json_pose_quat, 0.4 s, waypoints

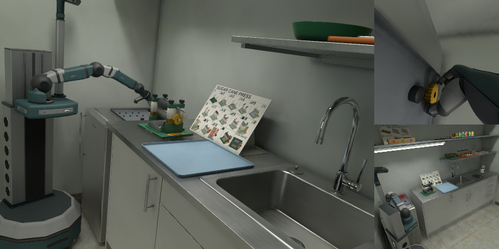R 215 821 867, 57 37 -73, -54 84 0, 30, tips 14 14 124, 15 75 125, 6 44 72. Base. Camera 1813 -858 1371, -59 77 -25, 77 63 12
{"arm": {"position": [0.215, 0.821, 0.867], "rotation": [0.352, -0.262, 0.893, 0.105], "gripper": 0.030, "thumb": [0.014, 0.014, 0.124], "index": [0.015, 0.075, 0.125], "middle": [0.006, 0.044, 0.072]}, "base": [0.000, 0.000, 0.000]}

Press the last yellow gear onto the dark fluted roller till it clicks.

{"arm": {"position": [0.215, 0.821, 0.874], "rotation": [0.351, -0.262, 0.893, 0.105], "gripper": 0.015, "thumb": [0.016, 0.034, 0.122], "index": [0.017, 0.056, 0.121], "middle": [0.006, 0.044, 0.067]}}
